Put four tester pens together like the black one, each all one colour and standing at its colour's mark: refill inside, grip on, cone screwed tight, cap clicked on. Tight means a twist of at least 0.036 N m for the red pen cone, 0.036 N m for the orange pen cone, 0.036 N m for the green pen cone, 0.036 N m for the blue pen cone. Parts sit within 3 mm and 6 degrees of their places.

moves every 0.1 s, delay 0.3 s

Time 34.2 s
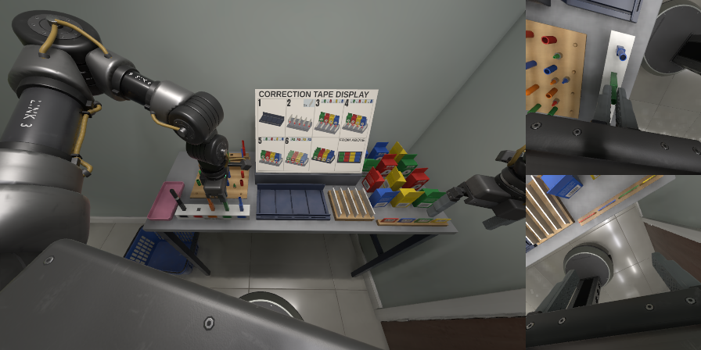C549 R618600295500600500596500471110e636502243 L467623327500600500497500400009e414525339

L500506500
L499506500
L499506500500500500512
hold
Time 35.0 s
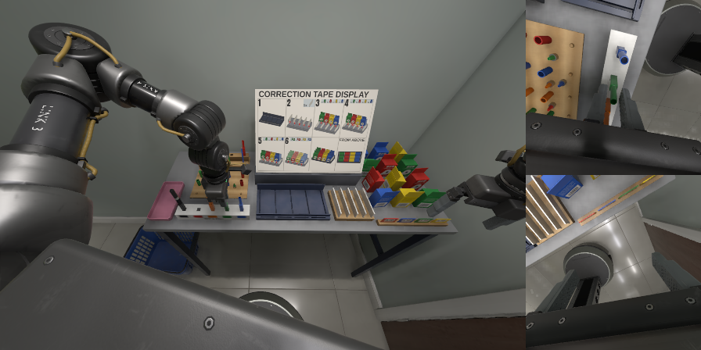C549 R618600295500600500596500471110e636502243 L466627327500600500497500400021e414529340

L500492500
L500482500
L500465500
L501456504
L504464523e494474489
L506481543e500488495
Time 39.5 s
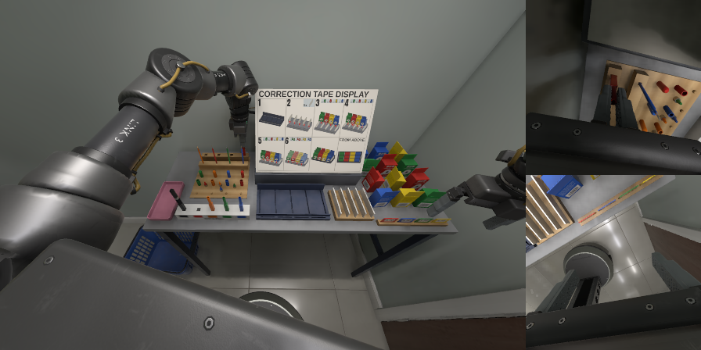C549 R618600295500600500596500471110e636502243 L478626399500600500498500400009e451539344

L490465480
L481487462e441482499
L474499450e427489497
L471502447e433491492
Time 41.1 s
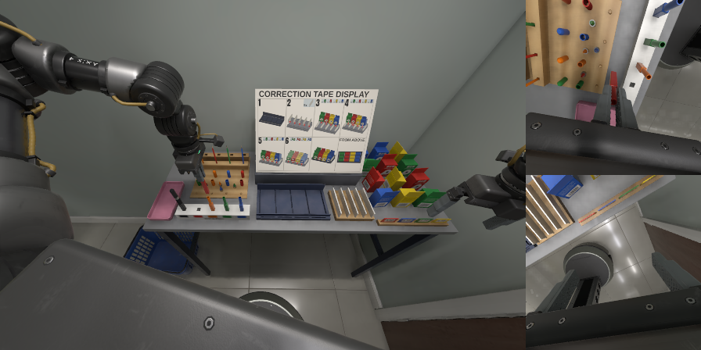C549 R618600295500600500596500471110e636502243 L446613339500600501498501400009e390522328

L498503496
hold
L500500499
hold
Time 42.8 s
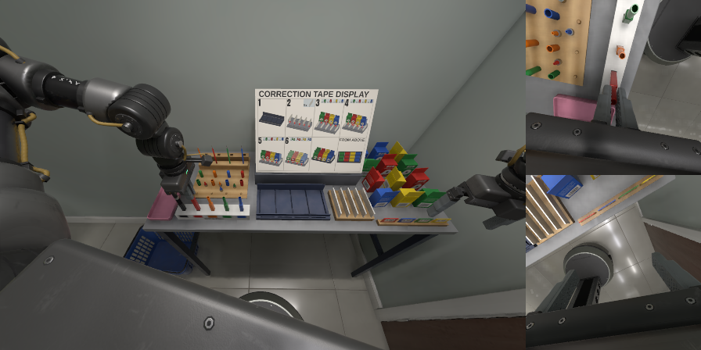C549 R618600295500600500596500471110e636502243 L441619328500600500497500400008e385526326

L500506499
L500506499
L500507500
L500507500
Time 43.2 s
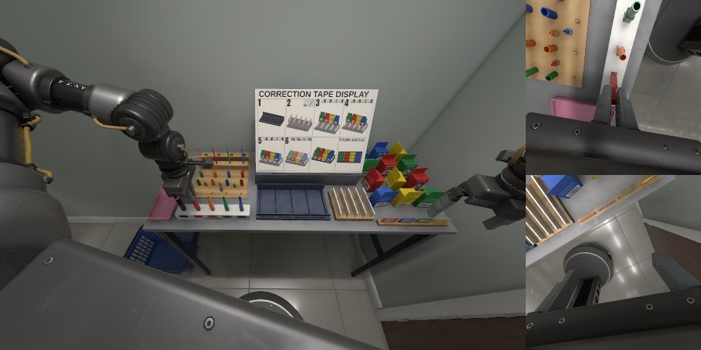C549 R618600295500600500596500471110e636502243 L441622328500600500497500400008e385528327

L500506500
L500506500
L500506500
L500505500500500500513
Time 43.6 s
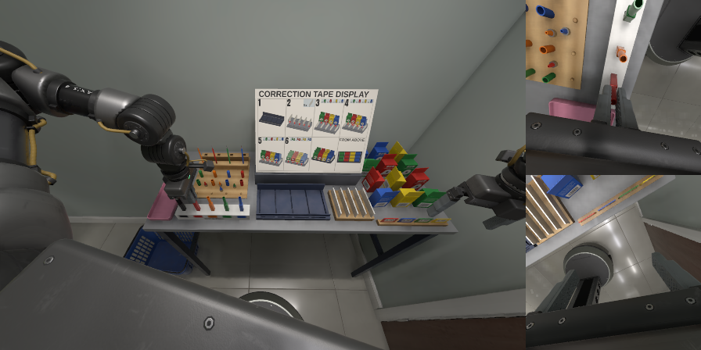C549 R618600295500600500596500471110e636502243 L441624328500600500497500400008e385530328

L500503500
hold
hold
hold
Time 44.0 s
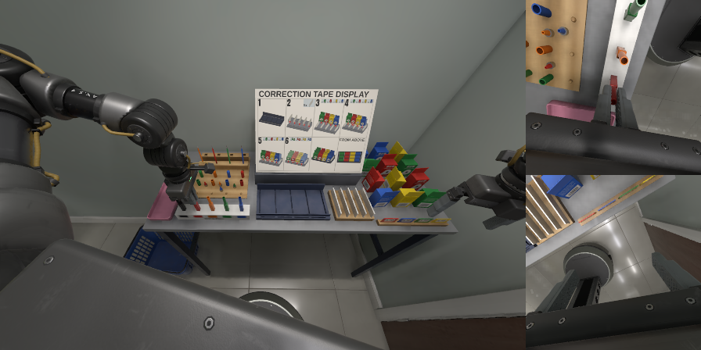C549 R618600295500600500596500471110e636502243 L441627328500600500497500400014e386532329

hold
L500493500500500500494
L500483500
L500468500e496476490
L500460503e496470487
L497466518
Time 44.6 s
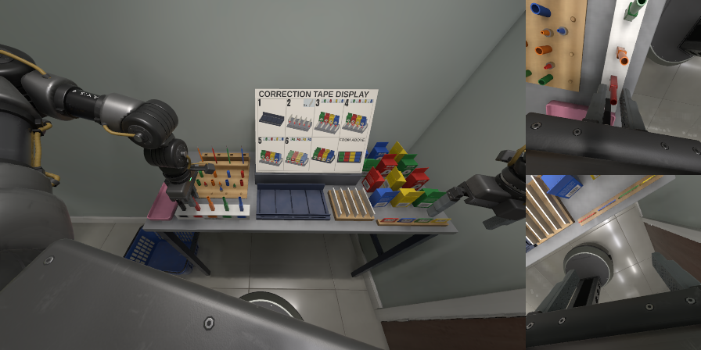C549 R618600295500600500596500471110e636502242 L441626328500600500497500400021e386532329

L494481537
L492493551
L491497555
L491498556
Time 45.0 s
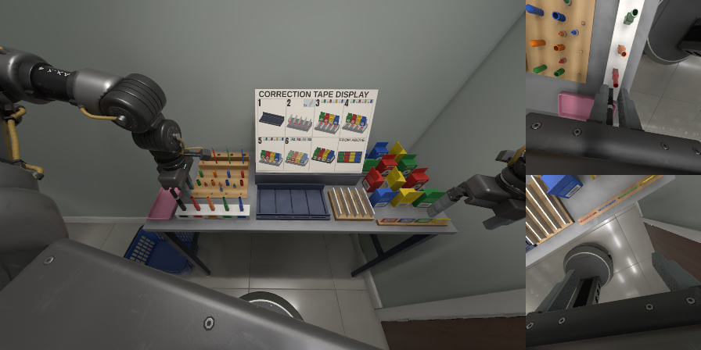C549 R618600295500600500596500471110e636502243 L440613330500600500497500400015e383522325

L492498556e515498510
L492498555
L492499556
L491501556
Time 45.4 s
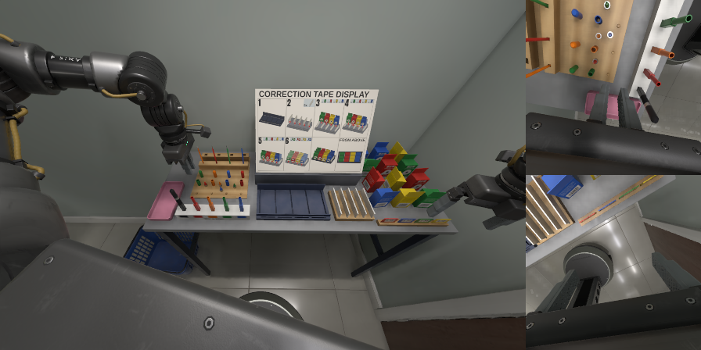C549 R618600295500600500596500471110e636502242 L437611351501600499497499400015e385523325

L492502553
L494503542
L496504529
L497504516501499501500
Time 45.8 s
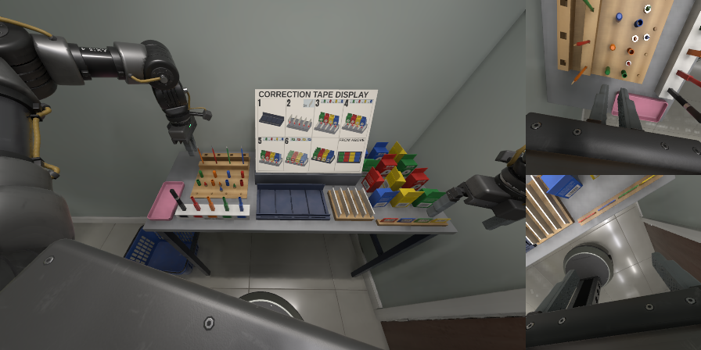C549 R618600295500600500596500471110e636502243 L434610373501600499497499400015e394523331

L499503508
L499502503
hold
hold
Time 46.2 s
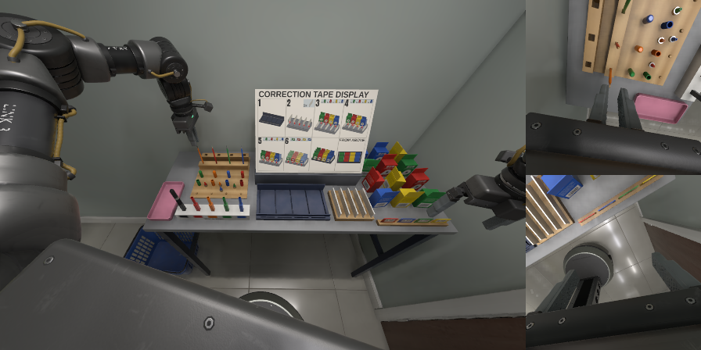C549 R618600295500600500596500471110e636502243 L433612386500600499497499400015e402525335

hold
hold
L500505500
L500510500
L499514500e500505501
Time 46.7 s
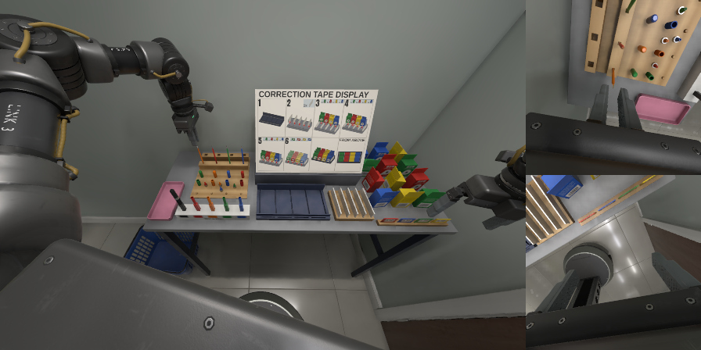C549 R618600295500600500596500471110e636502243 L432612386500600500498500400015e402526336

L500514500
L500512500
L501507500
L500503500
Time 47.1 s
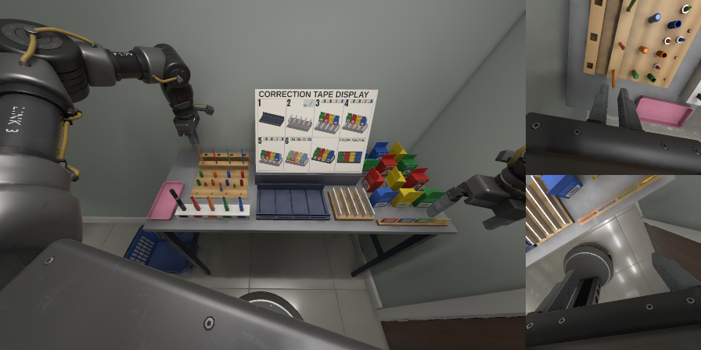C549 R618600295500600500596500471110e636502243 L432616386500600500498500400015e402527336

hold
hold
L500500500500500500485
hold
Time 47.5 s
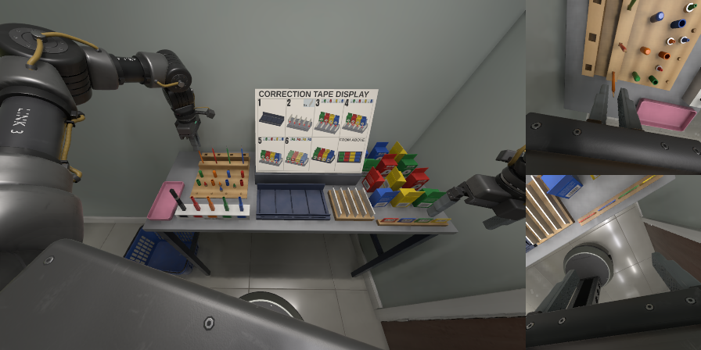C549 R618600295500600500596500471110e636502243 L432619387500600500498500400015e403529337

hold
hold
hold
hold
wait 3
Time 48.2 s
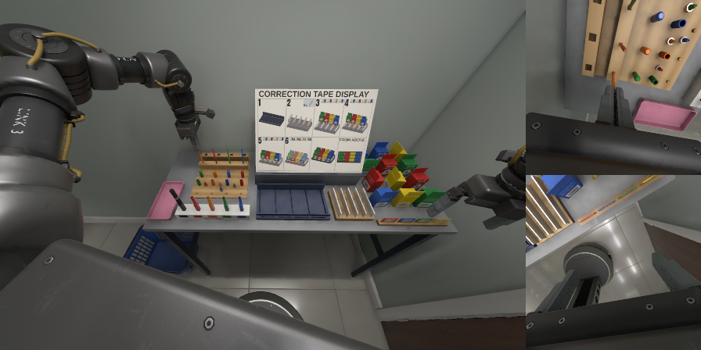C549 R618600295500600500596500471110e636502243 L432619387500600500498500400002e403529337

hold
L500492499
L500482499
L500465500
L501455497
L507459481
L514474462e482480484
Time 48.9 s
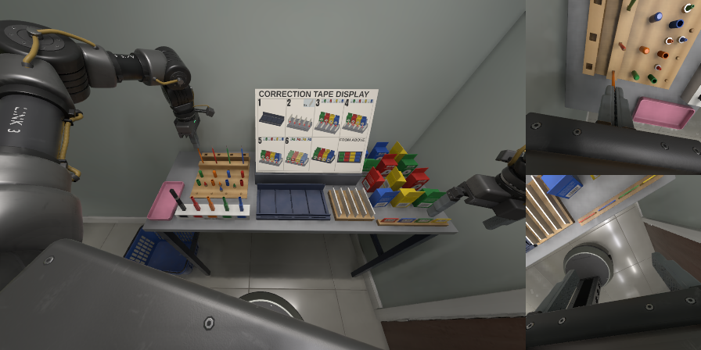C549 R618600295500600500596500471110e636502242 L432616386500600500498500400001e402527336

L518483450e479480481
L520486446e483479482
L520487444e486483484
L521487444e488487486
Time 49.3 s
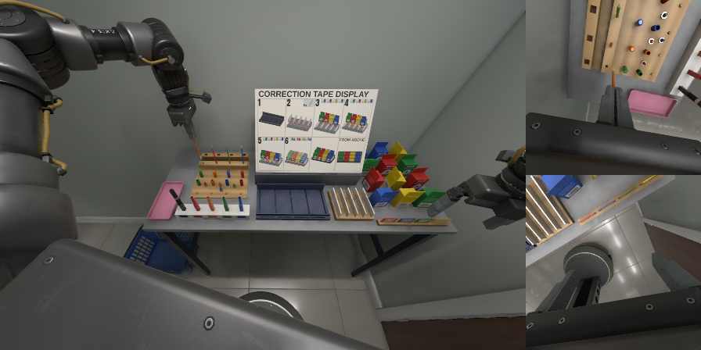C549 R618600295500600500596500471110e636502243 L435601380500600500498500400001e399519332

L521488445e492490489
L521489445e496489491
L521490445e500487493
L520491446e502486494
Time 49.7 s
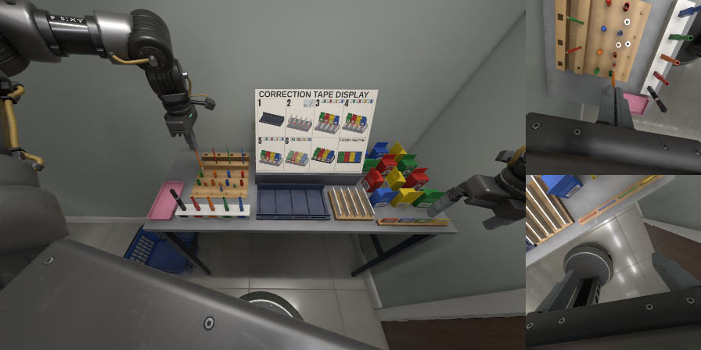C549 R618600295500600500596500471110e636502243 L442596358500600501498501400001e393512325

L516494456
L512497467
L508500481
L504502490
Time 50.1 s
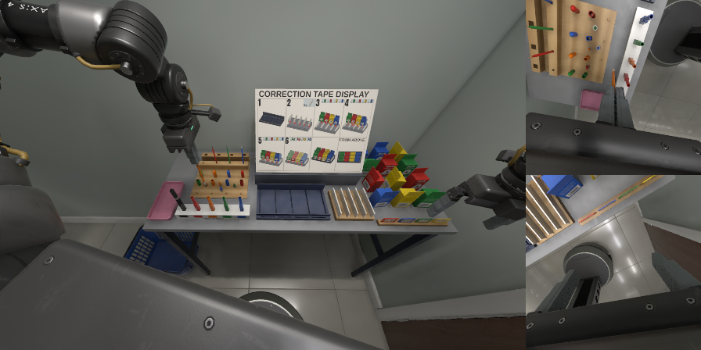C549 R618600295500600500596500471110e636502243 L450591337500600501498501400001e393506322

hold
L501501499
hold
hold
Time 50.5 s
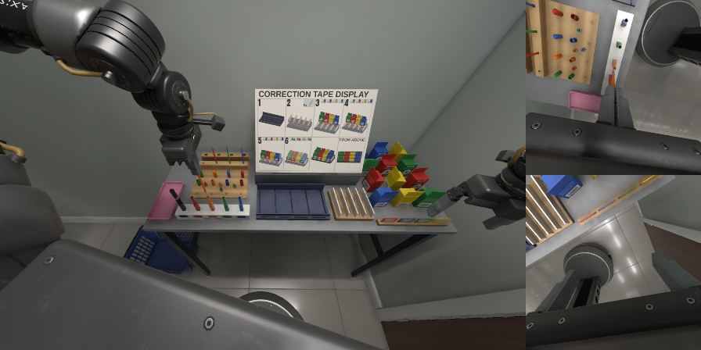C549 R618600295500600500596500471110e636502243 L453591328500600500498500400001e394504322

hold
hold
L499501500
L499502500
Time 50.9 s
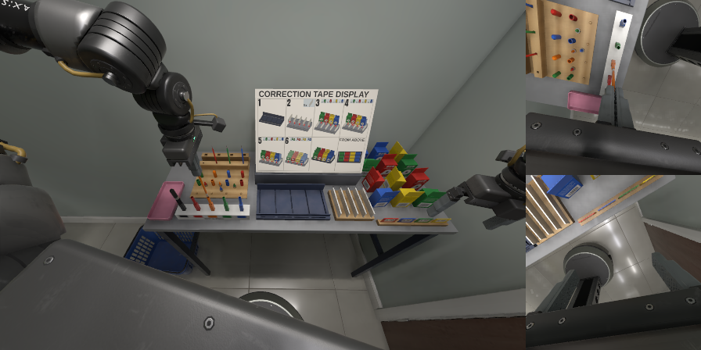C549 R618600295500600500596500471110e636502243 L454591327500600500498500400001e394505322

L500504500
L500505500
L500506500
L500506500
L500504499
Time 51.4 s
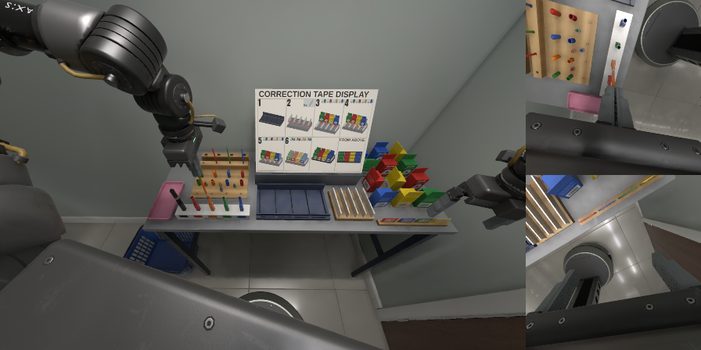C549 R618600295500600500596500471110e636502243 L454592327500600500498500400001e395505322

hold
L500500500
hold
hold
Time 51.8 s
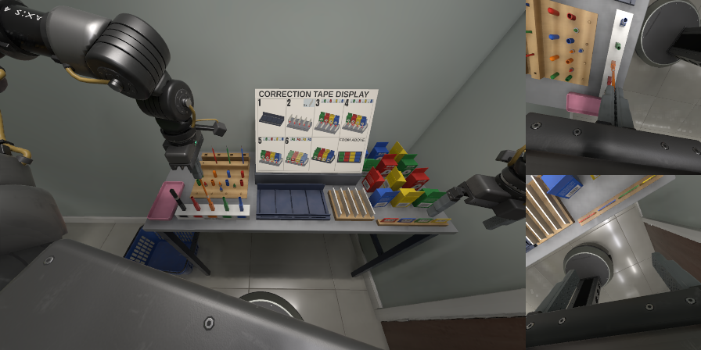C549 R618600295500600500596500471110e636502242 L454594327500600500498500400001e395506323

L500506500
L500514500
L500525500
L500533500
L499538500e506522515
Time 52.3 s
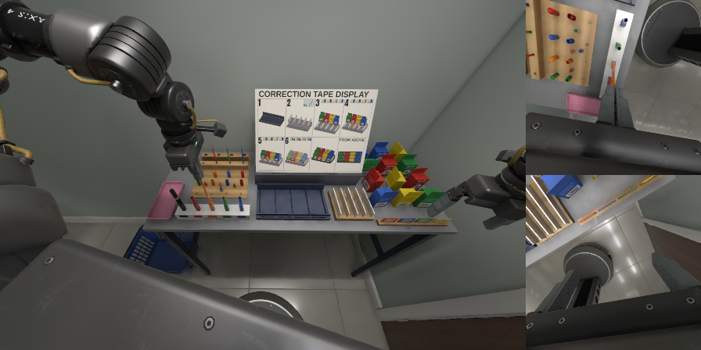C549 R618600295500600500596500471110e636502243 L454595327500600500498500400001e395507324

L499538500e507523514
L500533500e506520512
L500527499
L500517500
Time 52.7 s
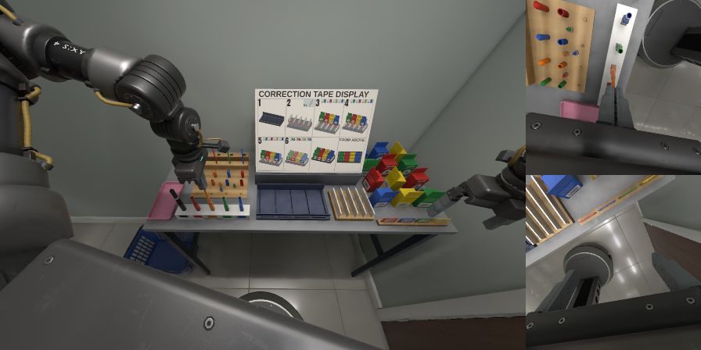C549 R618600295500600500596500471110e636502242 L454609327500600499498499400001e397514329

L500509500
L500503500
L500502499501500500515
hold
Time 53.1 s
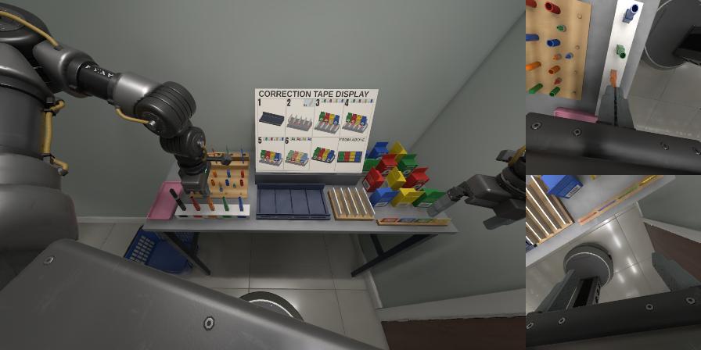C549 R618600295500600500596500471110e636502242 L454618327500600500498500400001e399521333

L500500500500500500500
hold
hold
hold
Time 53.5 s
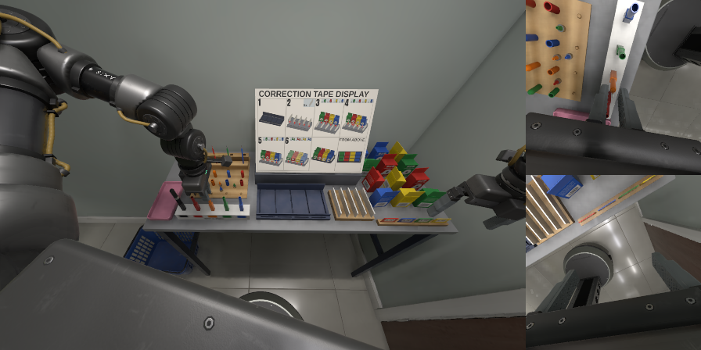C549 R618600295500600500596500471110e636502243 L454619327500600500498500400016e400522334

L500491499
L500481501
L499468509
L497462519
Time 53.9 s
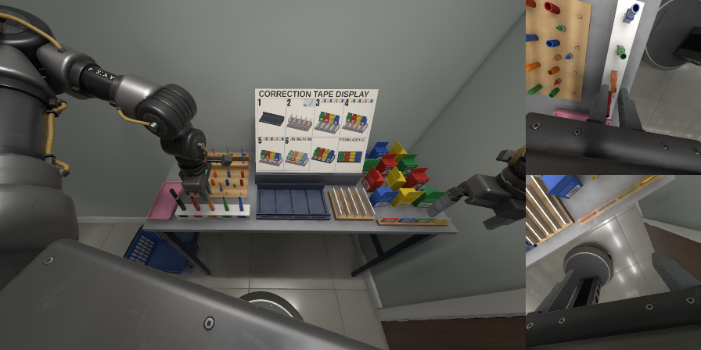C549 R618600295500600500596500471110e636502242 L454619327500600500498500400016e400522333

L496470536
L494483551e498494497
L493496559e505500503
L493502562
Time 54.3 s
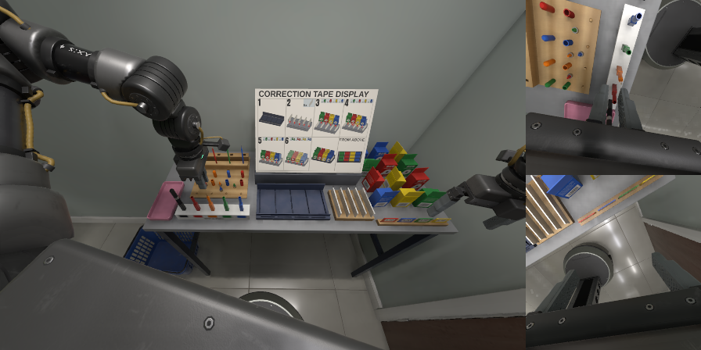C549 R618600295500600500596500471110e636502243 L453606333500600500498500400016e396516330

L493507561
L492508561
L492511561
L493513558e528510515
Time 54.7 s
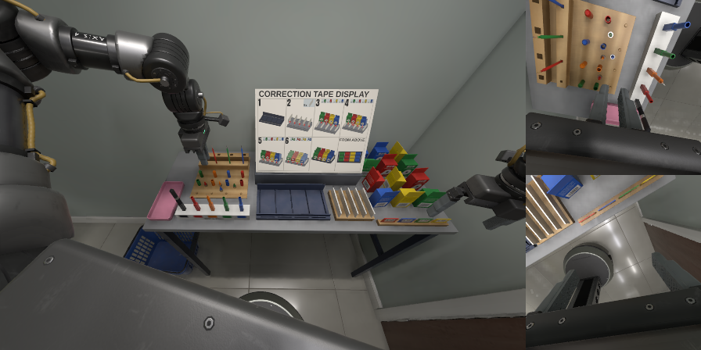C549 R618600295500600500596500471110e636502242 L451604355500600499498499400016e397515329

L494514548e526510513
L496512535e521509510
L498510520
L499507509
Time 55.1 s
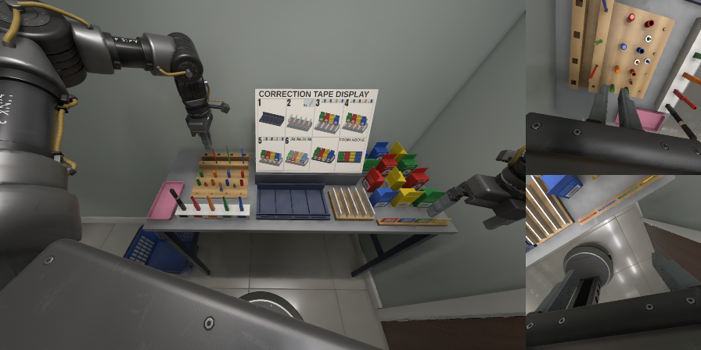C549 R618600295500600500596500471110e636502242 L448608378500600499498499400016e407520335

L499503503
hold
hold
hold
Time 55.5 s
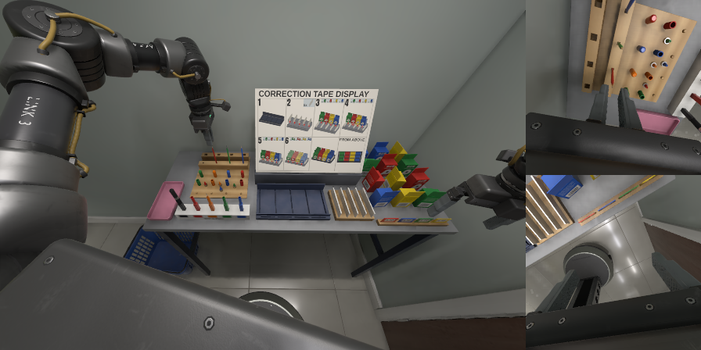C549 R618600295500600500596500471110e636502242 L447612386500600500498500400016e413522338

hold
L500505500
L500510500
L499515500
L499515500
L500512500
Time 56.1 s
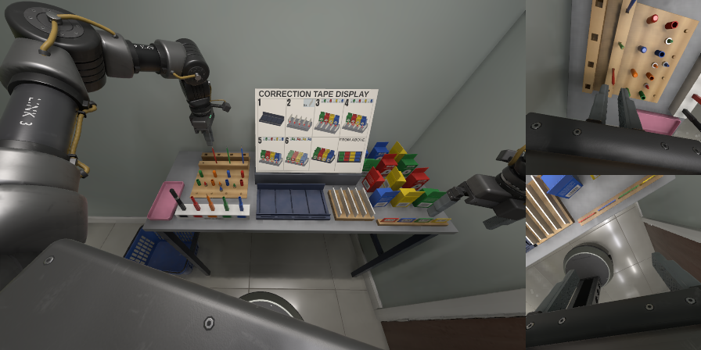C549 R618599295500600500596500471110e636502243 L447613386500600500498500400016e413523338

L500507500
L500503500
hold
hold
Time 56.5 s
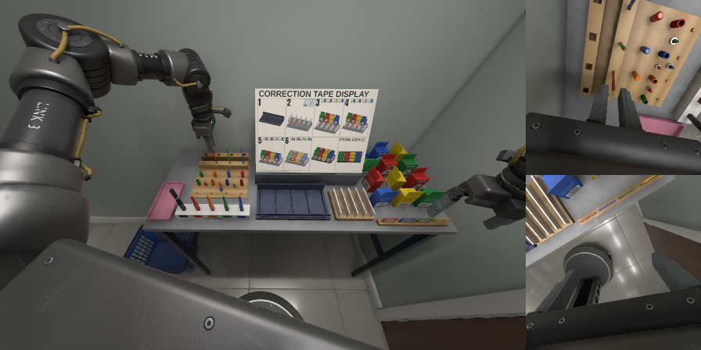C549 R618599295500600500596500471110e636502242 L447618386500600500498500400016e413526339

L500500500500500500484
hold
hold
hold
hold
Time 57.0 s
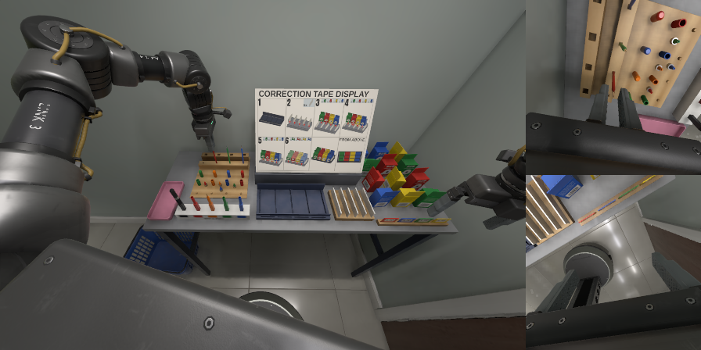C549 R618600295500600500596500471110e636502242 L447619386500600500498500400012e413527340

hold
L500492500
L500483500
L501467500
L500458496
L499460482
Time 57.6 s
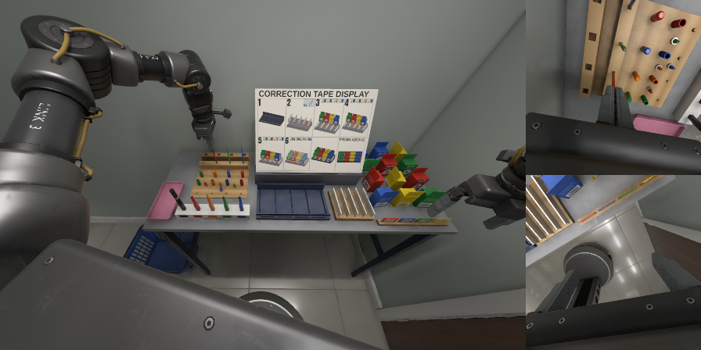C549 R618600295500600500596500471110e636502242 L447618386500600500498500400001e413526339

L496472464
L494481451
L493484446e465484478
L493486444e469481476
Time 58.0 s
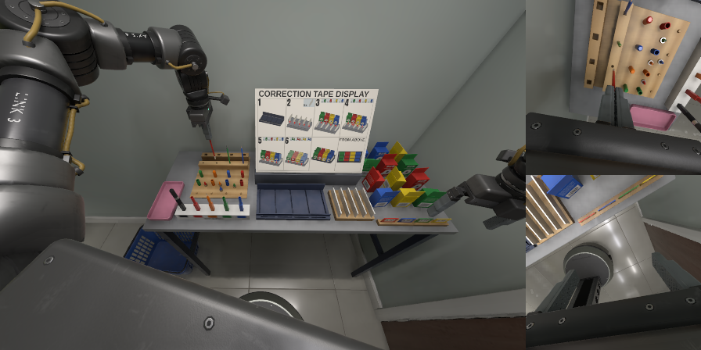C549 R618600295500600500596500471110e636502242 L447604384500600500498500400001e411518336

L494487444e471485477
L495488443e472490478
L495489444e475493480
L494490444e477494480
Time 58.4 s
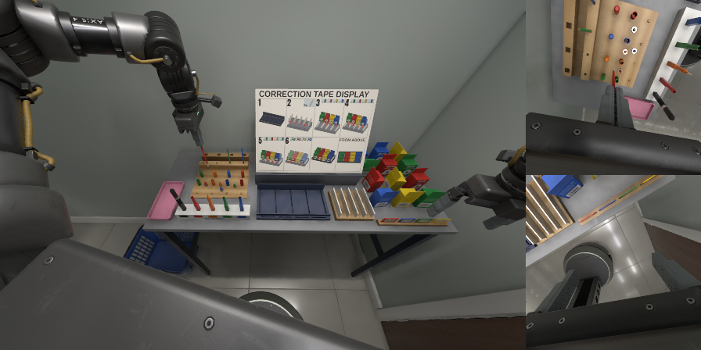C549 R618600295500600500596500471110e637502243 L445597364500600501498501400001e397512328

L494491446e480495482
L495494456e485496485
L497497468e490497490
L499501482
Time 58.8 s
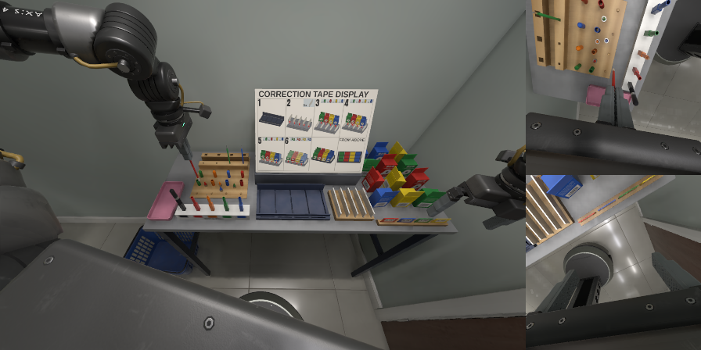C549 R618600295500600500596500471110e636502243 L442592342500600501498501400001e387509319

L500502491
hold
hold
L500500499
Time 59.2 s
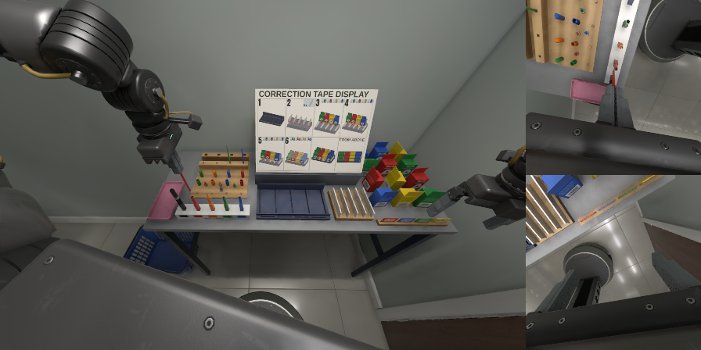C549 R618600295500600500596500471110e636502243 L440590329500600501498501400001e382507315

hold
hold
hold
hold
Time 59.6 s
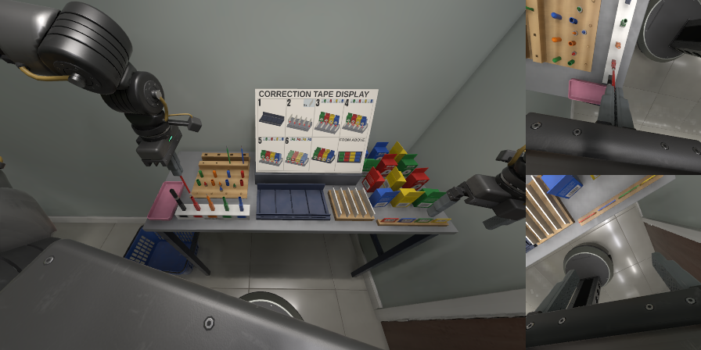C549 R618600295500600500596500471110e636502243 L440591328500600500498500400001e382508315

L500502500
L499503500
L499505500
L500505500
L500506500
